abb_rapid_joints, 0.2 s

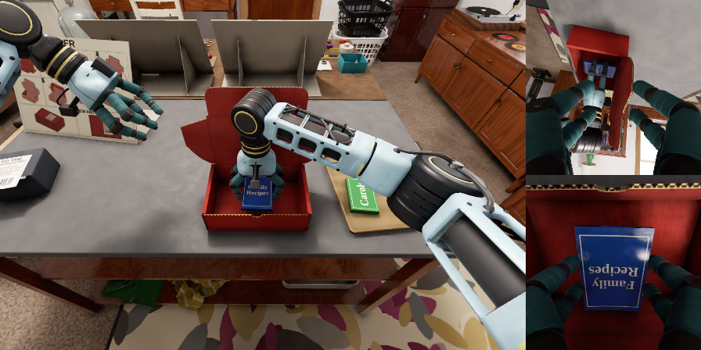R joints 74 7 -76 74 72 -98 -26, 497 15 841, -1 -1 -100, 0 100 -1, 71, tips 19 -43 131, 19 44 131, -19 43 131, -19 -44 131. L joints 71 50 -44 76 108 -100 -141, 535 237 1015, 0 -65 -76, 98 13 -11, 40, tips 19 28 131, 19 -28 131, -19 -28 131, -19 28 131. Torso joints 607. Base. Head 0 49. Camera 133 3 1310, 66 0 -75, 0 -100 0
T_ROB_R: MoveAbsJ [74.3,7.4,-75.5,74.2,71.7,-97.8,-26.4], vmax, fine, tool0;
T_ROB_R: g_MoveTo 70.9;
T_ROB_R: Set_thumb [18.6,-43.0,130.7];
T_ROB_R: Set_index [18.6,44.1,130.7];
T_ROB_R: Set_middle [-18.6,42.9,130.8];
T_ROB_R: Set_ring [-18.6,-44.1,130.9];
T_ROB_L: MoveAbsJ [71.5,49.7,-44.3,76.5,107.6,-99.7,-140.5], vmax, fine, tool0;
T_ROB_L: g_MoveTo 40.0;
T_ROB_L: Set_thumb [18.7,28.2,130.9];
T_ROB_L: Set_index [18.6,-28.0,131.1];
T_ROB_L: Set_middle [-18.6,-28.1,131.4];
T_ROB_L: Set_ring [-18.6,27.8,131.0];
Set_torso [607.5];
Set_base [0.0,0.0,0.0];
Set_head [0.1,48.6];

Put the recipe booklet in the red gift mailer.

T_ROB_R: MoveAbsJ [71.4,7.3,-78.8,72.3,69.6,-92.3,-27.4], vmax, fine, tool0;
T_ROB_R: g_MoveTo 56.0;
T_ROB_R: Set_thumb [18.6,-39.3,130.8];
T_ROB_R: Set_index [18.6,37.8,130.8];
T_ROB_R: Set_middle [-18.6,36.0,130.8];
T_ROB_R: Set_ring [-18.6,-37.5,131.1];
T_ROB_L: MoveAbsJ [71.3,49.8,-44.3,76.6,107.7,-99.6,-140.6], vmax, fine, tool0;
T_ROB_L: Set_thumb [18.7,27.5,131.1];
T_ROB_L: Set_index [18.6,-28.3,131.1];
T_ROB_L: Set_middle [-18.6,-28.3,131.4];
T_ROB_L: Set_ring [-18.6,27.9,131.1];
Set_base [0.0,-0.1,0.0];
